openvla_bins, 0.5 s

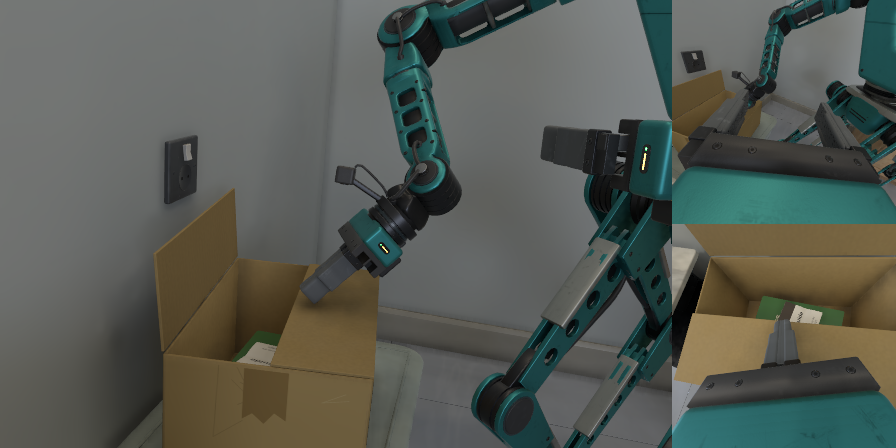R -30 87 802, -76 65 5, -18 -28 94, 0. L 230 -64 504, -16 -22 96, 99 2 17, 94. Camera 811, 9 -96 -27

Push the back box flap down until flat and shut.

77 75 105 129 135 119 1 128 128 128 128 128 128 255
